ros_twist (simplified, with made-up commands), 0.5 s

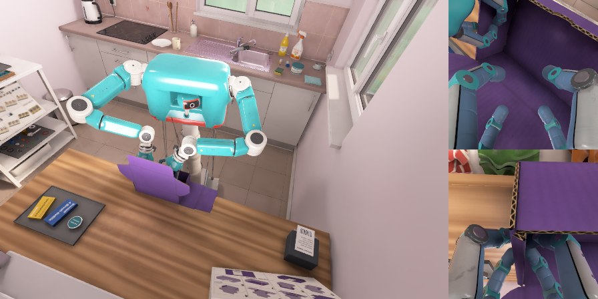R 394 -158 913, 42 -8 -91, 75 60 29, 13, tips 0 -17 120, 9 0 118, 0 9 118, -18 0 121. L 428 -33 980, 19 -54 -82, -83 36 -43, 59, tips 0 37 123, 35 0 123, 0 -36 123, -35 0 123. Base. Camera 1042 236 1840, -69 0 -72, -10 99 10

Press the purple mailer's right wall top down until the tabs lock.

right_twist: {linear: {x: 0.000, y: 0.000, z: 0.000}, angular: {x: 0.00, y: 0.00, z: 0.00}}
right_gripper: {position: 0.000}
right_thumb: {thumb_x: 0.000, thumb_y: 0.000, thumb_z: 0.000}
right_index: {index_x: 0.000, index_y: 0.000, index_z: 0.000}
right_middle: {middle_x: 0.000, middle_y: 0.000, middle_z: 0.000}
right_ring: {ring_x: 0.000, ring_y: 0.000, ring_z: 0.000}
left_twist: {linear: {x: 0.004, y: -0.043, z: 0.005}, angular: {x: -0.29, y: -0.12, z: -0.28}}
left_gripper: {position: 0.040}
left_thumb: {thumb_x: 0.000, thumb_y: -0.019, thumb_z: -0.003}
left_index: {index_x: -0.021, index_y: 0.000, index_z: -0.002}
left_middle: {middle_x: 0.000, middle_y: 0.024, middle_z: -0.004}
left_ring: {ring_x: 0.023, ring_y: 0.000, ring_z: -0.002}
cmd_vel: {linear: {x: 0.000, y: 0.000}, angular: {z: 0.000}}
